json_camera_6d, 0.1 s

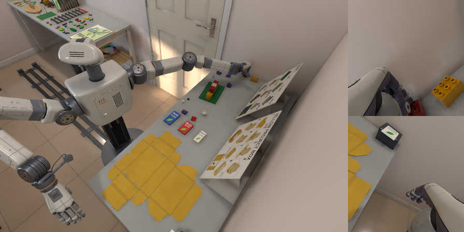R -403 359 749, 2 63 78, 66 58 -48, 96, tips 15 -12 123, 21 106 124, 4 106 125, -13 107 122, -28 104 102. L 565 -339 1412, 40 29 87, -65 76 5, 0, tips 21 -44 80, 18 -47 124, 6 -44 75, -10 -40 67, -22 -38 60. Base. Camera 930, -2 -63 -78
{"right": {"position": [-0.403, 0.359, 0.749], "rotation": [0.751, -0.526, 0.399, 0.660, 0.577, -0.481], "gripper": 0.096, "thumb": [0.015, -0.012, 0.123], "index": [0.021, 0.106, 0.124], "middle": [0.004, 0.106, 0.125], "ring": [-0.013, 0.107, 0.122], "little": [-0.028, 0.104, 0.102]}, "left": {"position": [0.565, -0.339, 1.412], "rotation": [0.642, 0.588, -0.492, -0.653, 0.756, 0.050], "gripper": 0.000, "thumb": [0.021, -0.044, 0.080], "index": [0.018, -0.047, 0.124], "middle": [0.006, -0.044, 0.075], "ring": [-0.010, -0.040, 0.067], "little": [-0.022, -0.038, 0.060]}, "base": [0.000, 0.000, 0.000]}

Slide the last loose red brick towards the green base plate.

{"right": {"position": [-0.403, 0.360, 0.749], "rotation": [0.751, -0.526, 0.400, 0.660, 0.577, -0.481], "gripper": 0.096, "thumb": [0.015, -0.012, 0.123], "index": [0.021, 0.106, 0.124], "middle": [0.004, 0.106, 0.125], "ring": [-0.013, 0.107, 0.122], "little": [-0.028, 0.104, 0.102]}, "left": {"position": [0.559, -0.336, 1.412], "rotation": [0.643, 0.588, -0.491, -0.653, 0.755, 0.050], "gripper": 0.000, "thumb": [0.022, -0.045, 0.081], "index": [0.017, -0.048, 0.124], "middle": [0.006, -0.044, 0.075], "ring": [-0.010, -0.040, 0.066], "little": [-0.022, -0.039, 0.060]}, "base": [0.000, 0.000, 0.000]}
